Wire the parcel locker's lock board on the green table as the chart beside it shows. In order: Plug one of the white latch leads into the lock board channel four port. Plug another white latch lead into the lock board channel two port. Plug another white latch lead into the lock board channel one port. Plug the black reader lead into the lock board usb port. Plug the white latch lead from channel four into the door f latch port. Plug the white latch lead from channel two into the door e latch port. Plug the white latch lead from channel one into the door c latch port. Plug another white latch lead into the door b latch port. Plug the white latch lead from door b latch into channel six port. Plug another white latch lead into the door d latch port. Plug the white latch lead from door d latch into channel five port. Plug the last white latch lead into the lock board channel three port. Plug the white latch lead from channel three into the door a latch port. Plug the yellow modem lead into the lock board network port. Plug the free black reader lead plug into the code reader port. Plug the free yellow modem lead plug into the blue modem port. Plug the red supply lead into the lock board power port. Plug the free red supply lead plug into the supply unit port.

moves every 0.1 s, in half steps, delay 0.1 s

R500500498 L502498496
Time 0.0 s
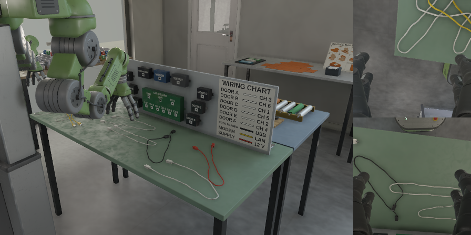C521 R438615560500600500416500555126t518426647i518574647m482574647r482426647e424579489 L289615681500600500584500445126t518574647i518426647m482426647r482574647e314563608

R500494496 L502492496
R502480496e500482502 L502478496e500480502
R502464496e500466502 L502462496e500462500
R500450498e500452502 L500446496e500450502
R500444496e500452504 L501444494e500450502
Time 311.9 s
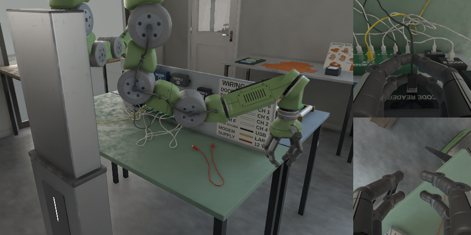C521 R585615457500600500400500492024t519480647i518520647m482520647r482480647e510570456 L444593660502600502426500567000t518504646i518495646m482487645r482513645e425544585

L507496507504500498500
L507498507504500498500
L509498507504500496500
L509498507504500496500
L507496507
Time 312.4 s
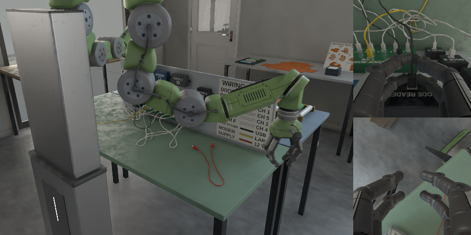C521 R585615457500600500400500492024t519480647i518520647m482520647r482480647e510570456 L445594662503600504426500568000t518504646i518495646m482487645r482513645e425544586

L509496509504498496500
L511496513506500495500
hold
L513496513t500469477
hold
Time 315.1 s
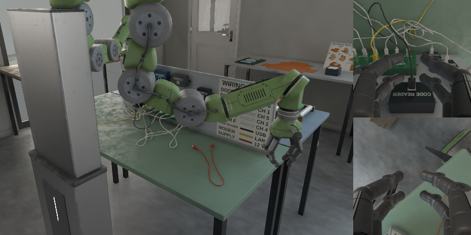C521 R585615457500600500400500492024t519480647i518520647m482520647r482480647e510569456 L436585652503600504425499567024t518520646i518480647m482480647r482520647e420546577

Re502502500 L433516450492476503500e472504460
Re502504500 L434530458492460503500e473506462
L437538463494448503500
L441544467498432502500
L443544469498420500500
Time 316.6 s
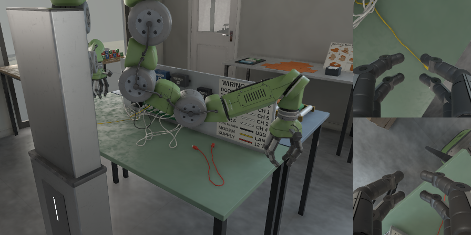C521 R585615457500600500400500492024t519480647i518520647m482520647r482480647e510570456 L392617633500600500478500403024t518520646i518480646m482480647r482520647e403556557

L437548490500422502500
L439546489500436500500
L443548489500450500500
L451544488502464502500
L461544489502478502500
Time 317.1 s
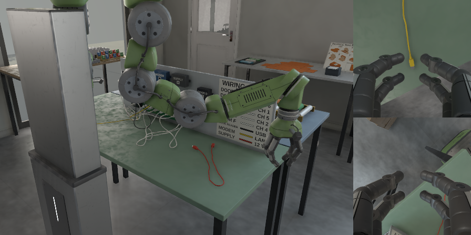C521 R585615457500600500400500492024t519480647i518520647m482520647r482480647e510570456 L377630631500600499531499405024t518520646i518480646m482480647r482520647e398559558

L471540491502490500500
L483534493
L495528494
L500514498500500502500
hold
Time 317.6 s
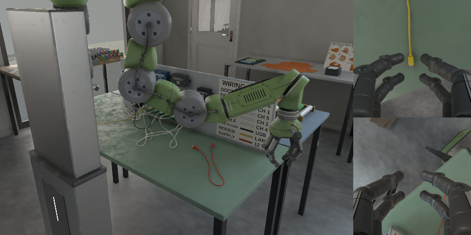C521 R585615457500600500400500492024t519480647i518520647m482520647r482480647e510570456 L373638630500600500535500407024t518520646i518480646m482480647r482520647e396562558

hold
hold
hold
L498506500500498500500
L498516500500496500500
L498530500500494500500
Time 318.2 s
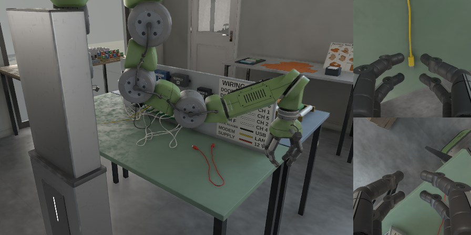C521 R585615457500600500400500492024t519480647i518520647m482520647r482480647e510570456 L373639630499600499537500407024t518520646i518480646m482480647r482520647e396563558

L498542502502492498500
L498552502502492500500
L498558500502494500500
L500556498
L500548498
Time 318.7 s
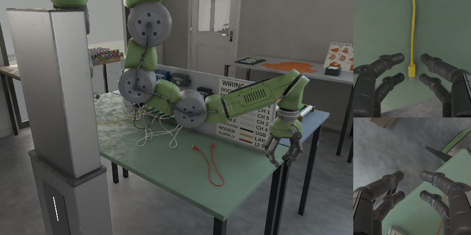C521 R585615457500600500400500492024t519480647i518520647m482520647r482480647e510570456 L373653631500600500542500409024t518520646i518480646m482480647r482520647e395566561

L500534500
L500522498
L500510498
hold
hold
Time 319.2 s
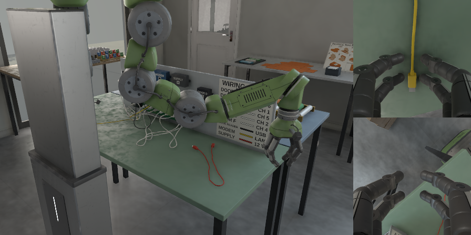C521 R585615457500600500400500492024t519480647i518520647m482520647r482480647e510570456 L373658631500600500542500409024t518520646i518480646m482480647r482520646e395568562

hold
Lt500498500i500502500m500503500r500498500
Lt500495500i500504500m500505500r500496500
hold
Lt500495500i500504500m500505500r500496500
Lt500496500i500504500m500505500r500496500
Lt500496500i500504500m500505500r500496500
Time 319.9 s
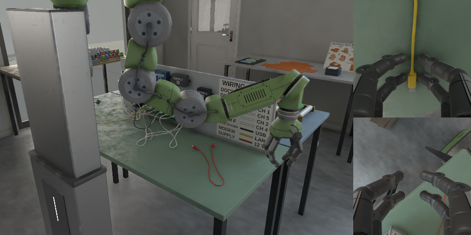C521 R585615457500600500400500492024t519480647i518520647m482520647r482480647e510570456 L373658631500600500542501409013t518514646i518485646m482486646r482516646e395568562

Lt500496500i500504500m500505500r500496500
Lt500496500i500504500m500501500r500501500
Lt500496500i500504500m500499500
Lt500496500i500504500m500499500
Lt500496500i500504500
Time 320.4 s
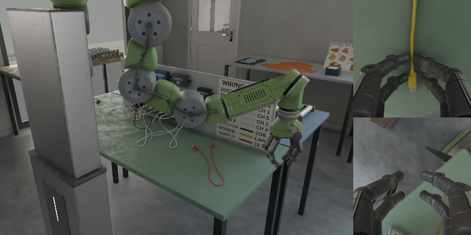C521 R585615457500600500400500492024t519480647i518520647m482520647r482480647e510570456 L373658631500600501542501409003t518508646i518490646m482487647r482515646e395568562

Lt500495500i500505500
Lt500495500i500505500
Lt500494499i500506499
Lt500492496i500511495m500509496r500492497
Lt500479488i500529483m500528486r500473487
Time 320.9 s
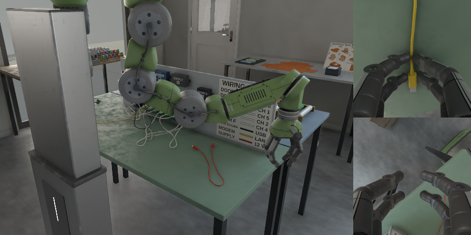C521 R585615457500600500400500492024t519480647i518520647m482520647r482480647e510570456 L373657631500600501542501409001t518507648i518490648m482487647r482515646e395568562

Lt500468478i500544467m500542471r500459473
Lt500464474i500547461m500545466r500456468
L500502496m500544467
L498492496t501467476i500543465r500457469
L500480496
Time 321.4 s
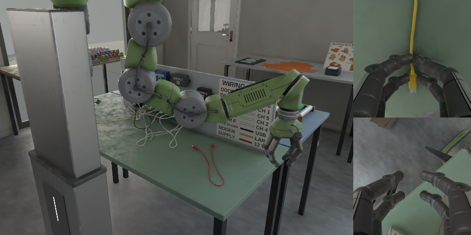C521 R585615457500600500400500492024t519480647i518520647m482520647r482480647e510570456 L373658631500600500542500409000t517506647i518495645m482490645r482513645e395568562

L500458498
L504440498500502500500
L512422497500510500500
L526412496498518500500
L543412492498532500500
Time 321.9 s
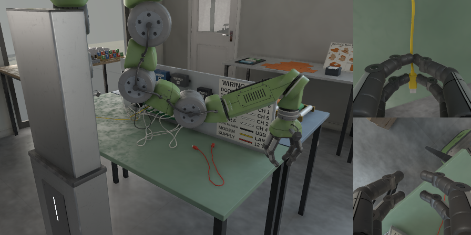C521 R585615457500600500400500492024t519480647i518520647m482520647r482480647e510570456 L374644631500600501538501407000t517506647i518495645m482490645r482513645e396565559

L557416491498546498500
L569424486498562498500
L577430485498574498500
L581440483498586500500
L583444483498594500500
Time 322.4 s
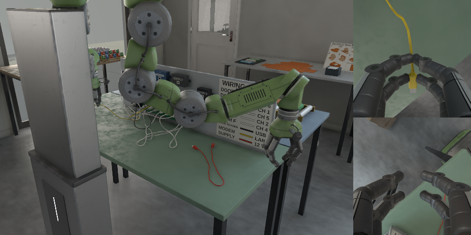C521 R585615457500600500400500492024t519480647i518520647m482520647r482480647e510570456 L391624628500600500489500401000t517506647i518495645m482490645r482513645e402560552

L583448483498598498500e525496484
L583450483498598498500e523496488
L581454485498598498500e521496492
L581454489498600498500e522492498
L582458491498600498500
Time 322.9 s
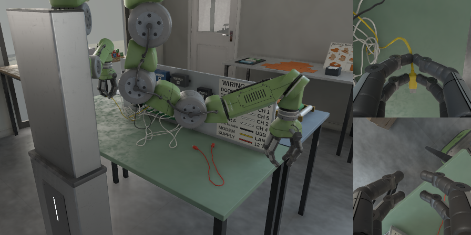C521 R585615457500600500400500492024t519480647i518520647m482520647r482480647e510570456 L412612624499600500418499443000t517506647i518495645m482490645r482513645e409558548

L582462493500598500500
L582464495500596500500
L582466497500594498500
L584468501498586498500
L585470503500574498500
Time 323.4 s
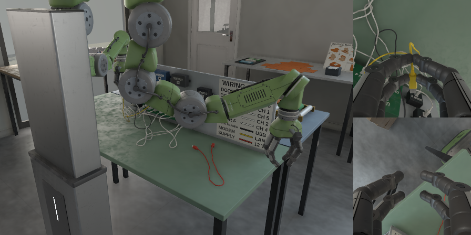C521 R585615457500600500400500492024t519480647i518520647m482520647r482480647e510570456 L433602623499600500403499525000t517506647i518495645m482490645r482513645e415556549

L587470504500560498500
L589470508502546498500
L588474518502530498500
L585478527502518498500
L568486538
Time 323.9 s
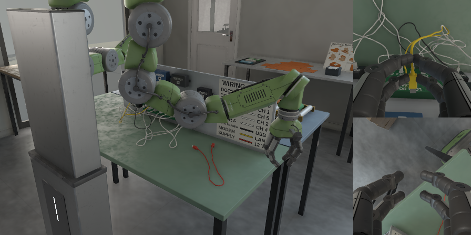C521 R585615457500600500400500492024t519480647i518520647m482520647r482480647e510570456 L458595627500600501424500564000t517506647i518495645m482490645r482513645e426551559

L550494542
L531500537502500498500
L518498524
L505498512
hold
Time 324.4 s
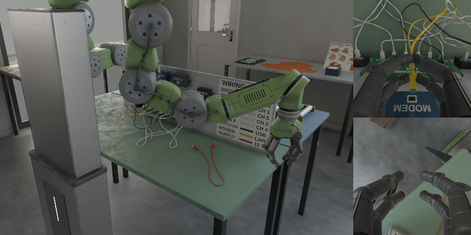C521 R585615457500600500400500492024t519480647i518520647m482520647r482480647e510570456 L467594635501600501425500566000t517506647i518495645m482490645r482513645e432548567

hold
hold
hold
hold
L502498504500504498500
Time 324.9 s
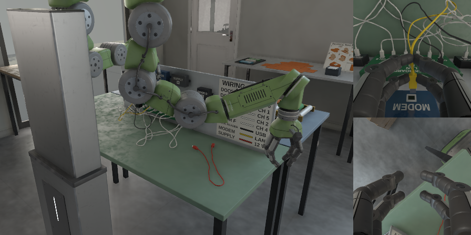C521 R585615457500600500400500492024t519480647i518520647m482520647r482480647e510570456 L467594635501600501424500565000t517506647i518495645m482490645r482513645e432548566

Re502498500 L507496507500508498500e507504511
L507496507
L507498505
L505498506
L505498506
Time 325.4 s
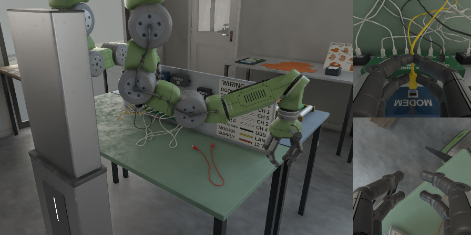C521 R585615457500600500400500492024t519480647i518520647m482520647r482480647e510570456 L469594636502600501427500568000t517506647i518495645m482490645r482513645e433548568

L503496506502502500500
L502496504
hold
hold
L500496500
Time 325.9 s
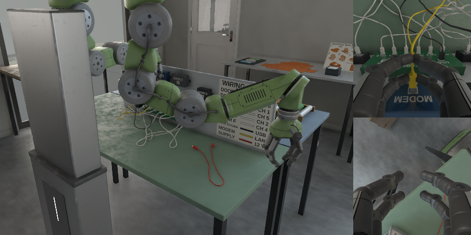C521 R585615457500600500400500492024t519480647i518520647m482520647r482480647e510570456 L469594638501600502427500569000t517506647i518495645m482490645r482513645e434548570

hold
hold
L500496502502500498500
L502494504
L505494506502500498500
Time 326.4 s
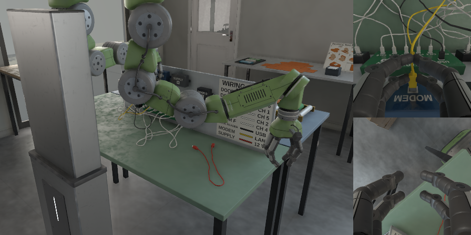C521 R585615457500600500400500492024t519480647i518520647m482520647r482480647e510570456 L470593638502600502427500569000t517506647i518495645m482490645r482513645e434547570

L505496506502500498500
L507496505504498496500
L507496507
L507496509504500496500
L509496511
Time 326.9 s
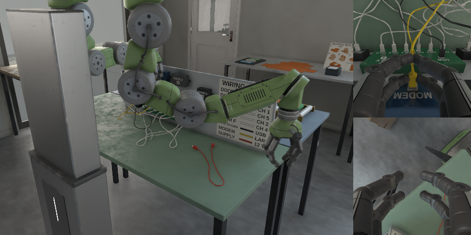C521 R585615456500600500400500492024t519480647i518520647m482520647r482480647e510570456 L471593639504600504427500568000t517506647i518495645m482490645r482513645e434548570

L509496511504500498500
L509496511504500496500
L509494511
L511494513504498496500
hold
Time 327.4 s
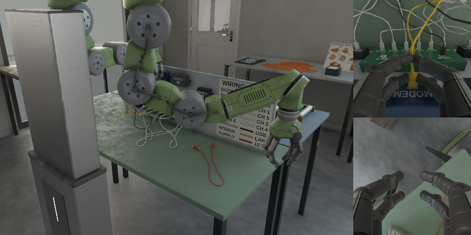C521 R585615456500600501400500492024t519480647i518520647m482520647r482480647e510570456 L471594640505600505427500569000t517506647i518495645m482490645r482513645e434548571

hold
hold
L507496507
L500496500
L498496498
L498498496502500498500m500543467
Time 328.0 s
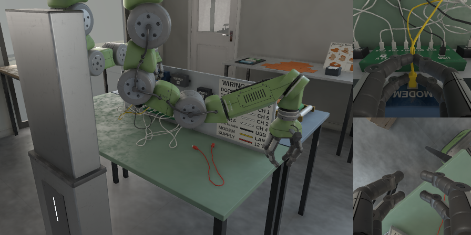C521 R585615457500600500400500492024t519480647i518520647m482520647r482480647e510570456 L471594640505600505427500568000t517506647i518495645m482490645r482513645e434549570

L498496496
L498496496
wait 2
Lt501469478i500539471m500540472r500460474
L500496498t501485489i500520487m500523487r500476488
Lt501506498i500495499m500500499r500498499
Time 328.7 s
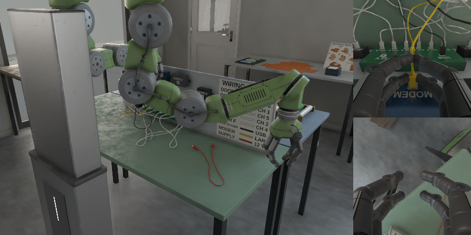C521 R585615457500600500400500492024t519480647i518520647m482520647r482480647e510570456 L471594639506600506427500568000t517506647i518495645m482490645r482513645e433549569

Lt501513499i500485502m500490501r500507501
L498496498t501513499i500481503m500489501r500508501
L498494498t501511501i500484503m500490501r500507501
L495490494t500503500i500494501m500496500r500503500
L491484491498500502500
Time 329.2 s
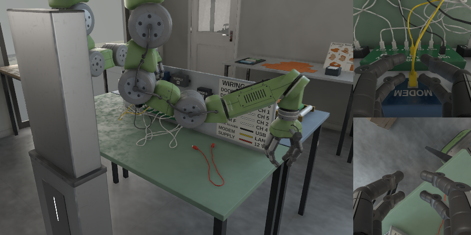C521 R585615457500600500400500492024t519480647i518520647m482520647r482480647e510570456 L471593639506600506427500568026t519522646i518479646m482479647r482521646e433549569

L482474481t500498500i500501500m500501500r500499500
L471466470496500502500i500501500m500501500
L458466452496500504500
L450472434494500505500
L454486412494496505500
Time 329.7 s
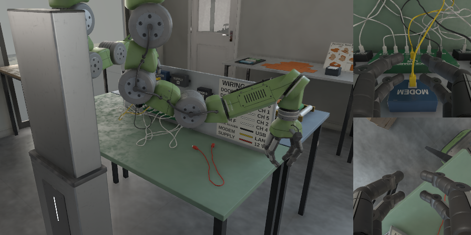C521 R585615457500600500400500492024t519480647i518520647m482520647r482480647e510570456 L465586632503600504427499568024t519520646i518480646m482480646r482520646e428546561

L469502398494492505500
L501520394494484505500
L533534397494478503500
L556542405494472503500
L568544412496466500500
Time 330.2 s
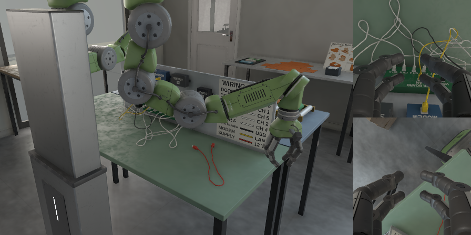C521 R585615456500600500400500492024t519480647i518520647m482520647r482480647e510570456 L464589607501600502419500559024t519520646i518480646m482480646r482520646e424551543

L573546413498460500500
L570544411498456500500
L566540412498454498500
L566540410500452498500
L566540410500452498500
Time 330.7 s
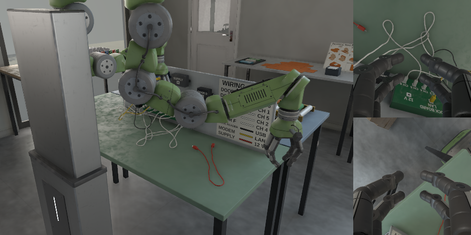C521 R585615457500600500400500492024t519480647i518520647m482520647r482480647e510570456 L480599587499600501404499529024t519520646i518480646m482480646r482520646e425554536

L564540408498454498500
L564540410498454498500
L562542410498454498500
L563546414500454498500
L561554420500454498500
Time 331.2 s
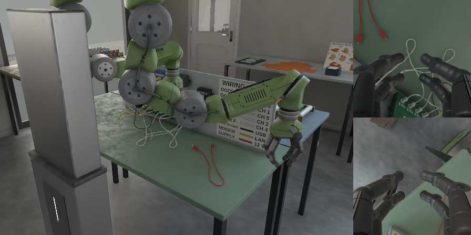C521 R585615457500600500400500492024t519480647i518520647m482520647r482480647e510570456 L498610564499600501401499488024t519520646i518480646m482480646r482520646e429555530

L558564431500456498500
L553578443498458498500
L547590466500464498500
L545598486500472498500
L545590510500480496500
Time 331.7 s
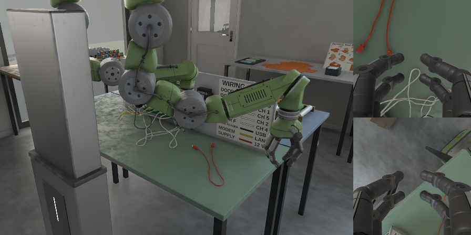C521 R585615456500600500400500492024t519480647i518520647m482520647r482480647e510570456 L514631547498600501413499450024t519520646i518480646m482480646r482520646e441561528

L545574528500486496500
L542552540500490498500
L536532541
L525518534
L514510523
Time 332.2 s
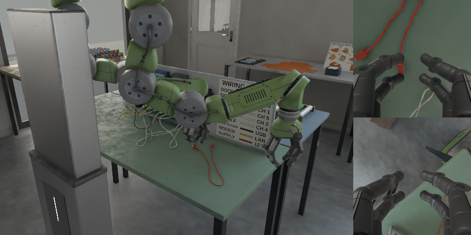C521 R586615457500600500400500492024t519480647i518520647m482520647r482480647e510570456 L525646554498600500419499442024t519520646i518480646m482480646r482520646e455562534

L505502514
L500498504
hold
hold
L498504502
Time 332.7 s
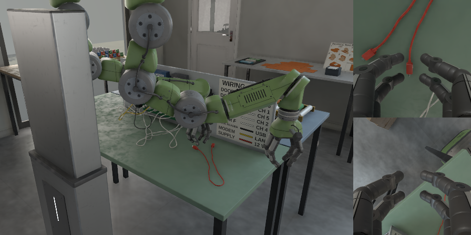C521 R585615456500600500400500492024t519480647i518520647m482520647r482480647e510570456 L526647556499600500419499442024t519520646i518480646m482480646r482520646e456562535

L501512506500498498500
L501524506
L500534504
L498538502
L498536502
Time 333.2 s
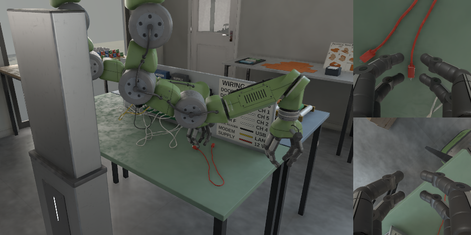C521 R585615457500600500400500492024t519480647i518520647m482520647r482480647e510570456 L527652557500600500419500441024t519520646i518480646m482480646r482520646e457563535

L498528500500500498500
L498518500
L498508500
hold
hold
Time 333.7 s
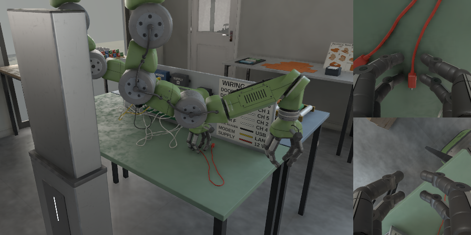C521 R585615456500600500400500492024t519480647i518520647m482520647r482480647e510570456 L527658557500600500419500441024t519520646i518480646m482480646r482520646e459564536

hold
Lt500498500i500502500m500502500r500498500
Lt500496500i500504500m500504500r500496500
Li500504500m500504500
Lt500496500i500504500m500504500r500496500
Lt500496500i500504500m500504500r500496500
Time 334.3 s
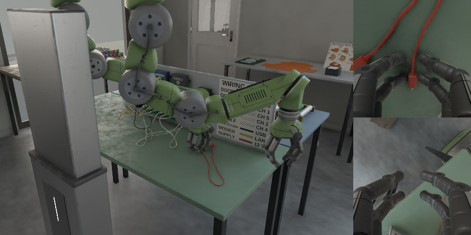C521 R585615457500600500400500492024t519480647i518520647m482520647r482480647e510570456 L527658557500600500419500441016t519516646i518484646m482483646r482517646e459564536

Lt500496500i500504500m500504500r500496500
Lt500496500i500504500m500504500r500496500
Lt500496500i500504500m500504500r500496500
Lt500496500i500504500m500499500r500501500
Lt500496500i500504500m500499500r500501500
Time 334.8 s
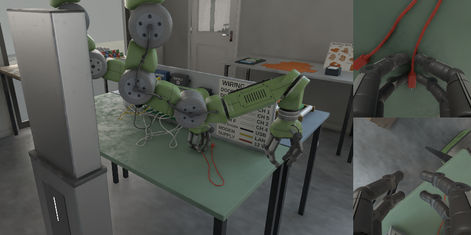C521 R585615456500600500400500492024t519480647i518520647m482520647r482480647e510570456 L527658557500600500419500441006t519510646i518488646m482486647r482514647e459564536

Lt500496500i500504500
Lt500496500i500504500
Lt500496500i500505500
Lt500495500
Lt500495500i500506500
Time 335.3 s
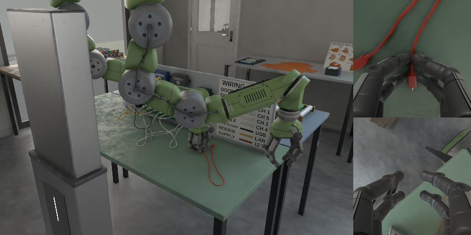C521 R585615457500600500400500492024t519480647i518520647m482520647r482480647e510570456 L527658557501600500419501441000t519506647i518492647m482485647r482515646e459564536

Lt500494499i500507499
Lt500492496i500512495m500510497r500491497
Lt500478487i500530481m500529486r500472486
Lt500467477i500544465m500542471r500458472
Lt500465474i500547460m500544467r500455467
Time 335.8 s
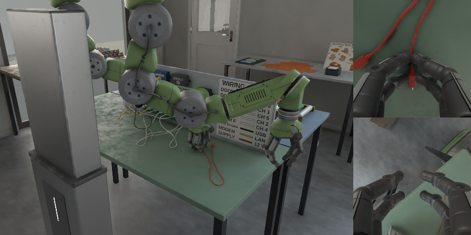C521 R585615457500600500400500492024t519480647i518520647m482520647r482480647e510570456 L527658558501600500419501441000t519505647i518493647m482489646r482513646e459564536

L494502499i500546461r500456468
L494494497i500545462
L493480495
L491458491
L482442483
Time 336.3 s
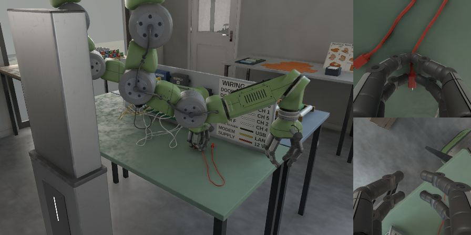C521 R586615457500600500400500492024t519480647i518520647m482520647r482480647e510570456 L527655557500600500419500441000t519503647i518494647m482489645r482512645e458564536

L467432467500506500500
L452428454500514500500
L438424455500524500500
L431424472500534502500
L426430509500544502500
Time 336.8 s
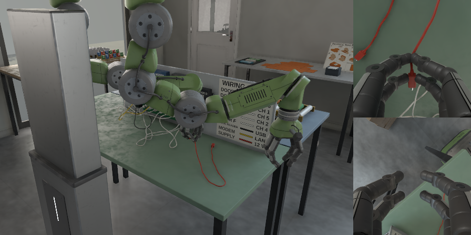C521 R585615456500600500400500492024t519480647i518520647m482520647r482480647e510570456 L515636548502600501411502454000t519503647i518494647m482489645r482512645e439562528

L423440543498552502500
Re502498500 L424450567498556502500e452506506
Re500496500 L427458577500558504500e461514510
Re500496500 L429466585500560502500e471514513
L432472592500560502500
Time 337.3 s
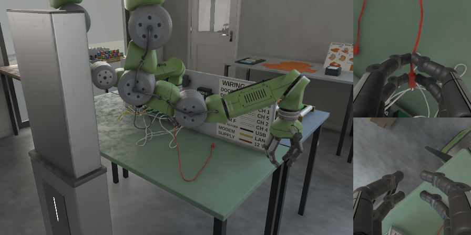C521 R586615457500600500400500492024t519480647i518520647m482520647r482480647e510569456 L497623564501600500400501501000t519503646i518494647m482489645r482512645e427563529

L436480598500558502500
L443486601502558502500
L447490605502556502500
L451494607502552502500
L457498608502544500500
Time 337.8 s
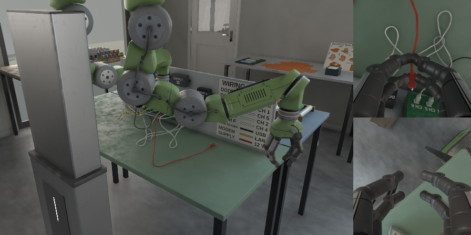C521 R585615457500600500400500492024t519480647i518520647m482520647r482480647e510569456 L483620589500600499413501549000t519503646i518494647m482489645r482512645e426564537

L465504607502536500500
L481512604502524500500
L499522597504514500500
L517528577
L529528556504502500500
